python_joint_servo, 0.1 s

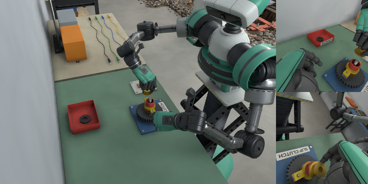R joints 80 35 -71 95 115 -89 -67, 402 -39 175, -2 -1 -100, -61 79 1, 19, tips 15 22 124, 15 67 125, 7 45 63, -10 42 56, -22 42 51. L joints 18 27 6 119 75 -94 18, 416 154 180, -28 -61 -74, -91 42 1, 44, tips 15 -6 124, 15 -87 126, 6 -43 74, -10 -40 66, -22 -39 59. Torso joints 292. Base. Camera 743 728 869, -27 -71 -65, -94 35 1
right.servo_j([1.401, 0.609, -1.242, 1.658, 2.000, -1.550, -1.171])
right.gripper.move(0.019)
right.move_thumb(0.015, 0.022, 0.124)
right.move_index(0.015, 0.067, 0.125)
right.move_middle(0.007, 0.045, 0.063)
right.move_ring(-0.010, 0.042, 0.056)
right.move_little(-0.022, 0.042, 0.051)
left.servo_j([0.306, 0.464, 0.111, 2.076, 1.310, -1.634, 0.313])
left.gripper.move(0.044)
left.move_thumb(0.015, -0.006, 0.124)
left.move_index(0.015, -0.087, 0.126)
left.move_middle(0.006, -0.043, 0.074)
left.move_ring(-0.010, -0.040, 0.066)
left.move_little(-0.022, -0.039, 0.059)
torso.move(0.292)
base.move(0.000, 0.000, 0.000)

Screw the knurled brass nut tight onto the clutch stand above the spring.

right.servo_j([1.395, 0.545, -1.257, 1.629, 1.992, -1.574, -1.223])
right.gripper.move(0.003)
right.move_thumb(0.016, 0.040, 0.120)
right.move_index(0.017, 0.051, 0.120)
right.move_middle(0.007, 0.044, 0.063)
right.move_ring(-0.010, 0.042, 0.057)
right.move_little(-0.021, 0.042, 0.051)
left.servo_j([0.305, 0.463, 0.110, 2.076, 1.309, -1.633, 0.314])
left.move_index(0.015, -0.088, 0.126)
left.move_middle(0.007, -0.043, 0.074)
left.move_little(-0.021, -0.039, 0.059)
